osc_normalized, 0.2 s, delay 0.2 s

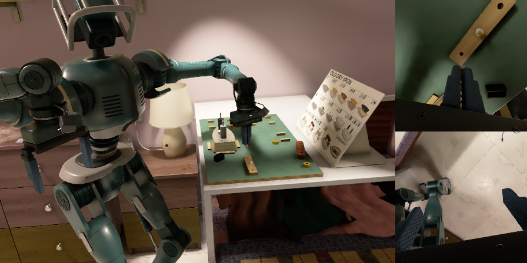R 307 -370 275, 0 0 -100, 0 -100 0, 110. L 396 308 94, 0 0 -100, -49 -87 0, 4. Base. Camera 901 -714 603, -53 76 -38, 83 56 -6

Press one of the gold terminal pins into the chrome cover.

[0.000, 0.000, 0.000, 0.000, 0.000, 0.000, -1.00, -0.243, 0.092, 0.040, 0.000, 0.000, 0.000, 0.99, 0.000, 0.000, 0.000]
